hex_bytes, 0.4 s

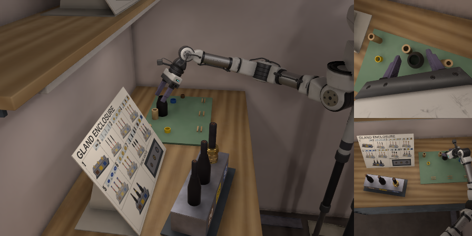R -82 603 1274, -53 82 -23, -39 1 92, 66. Base. Camera 708, -1 49 87, 100 1 0

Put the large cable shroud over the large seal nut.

6C88029C3800800800666800800800
